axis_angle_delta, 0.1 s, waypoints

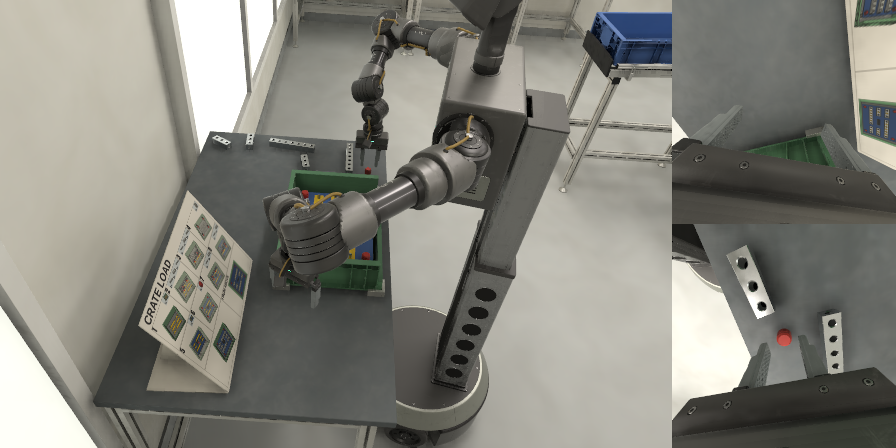R 340 -300 48, 0 0 -100, 98 20 0, 40. L 390 390 112, 0 0 -100, 96 -30 0, 110. Base. Camera 130 1138 1096, 16 -71 -68, -96 -26 5

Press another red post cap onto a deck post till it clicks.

right position: 0.0 0.0 -0.4; rotation: -0.19 -0.16 0.97 0.7
left position: 0.1 0.0 0.0; rotation: -0.99 0.05 -0.12 0.5
base: 0.0 0.0 -0.1
